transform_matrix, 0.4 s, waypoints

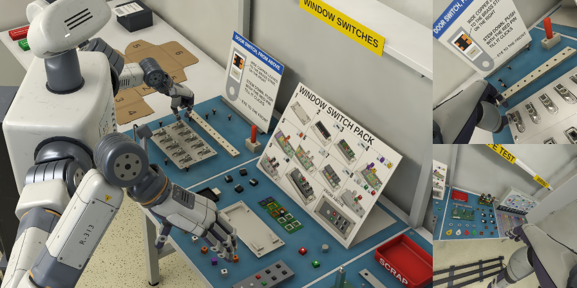R 349 -395 546, 0 0 -100, 100 0 0, 96, tips 15 -12 123, 21 106 124, 4 106 125, -13 107 122, -28 104 102. L 226 631 55, -2 -2 -100, -80 -60 3, 6, tips 15 -32 125, 15 -62 125, 6 -44 74, -10 -41 66, -22 -39 59. Base. Camera 423 -1174 1392, -4 78 -63, 100 5 0
right matrix: 0.000 1.000 0.000 0.349 1.000 0.000 0.000 -0.395 0.000 0.000 -1.000 0.546; gripper: 0.096; thumb: 0.015 -0.012 0.123; index: 0.021 0.106 0.124; middle: 0.004 0.106 0.125; ring: -0.013 0.107 0.122; little: -0.028 0.104 0.102
left matrix: 0.604 -0.797 -0.025 0.226 -0.797 -0.603 -0.018 0.631 -0.001 0.030 -1.000 0.055; gripper: 0.006; thumb: 0.015 -0.032 0.125; index: 0.015 -0.062 0.125; middle: 0.006 -0.044 0.074; ring: -0.010 -0.041 0.066; little: -0.022 -0.039 0.059
base: 0.000 0.000 0.000

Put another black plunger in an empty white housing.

right matrix: 0.000 1.000 0.000 0.350 1.000 0.000 0.000 -0.395 0.000 0.000 -1.000 0.546
left matrix: 0.720 -0.693 0.033 0.307 -0.694 -0.719 0.027 0.705 0.005 -0.043 -0.999 0.056; gripper: 0.007; middle: 0.006 -0.044 0.073; little: -0.021 -0.039 0.059
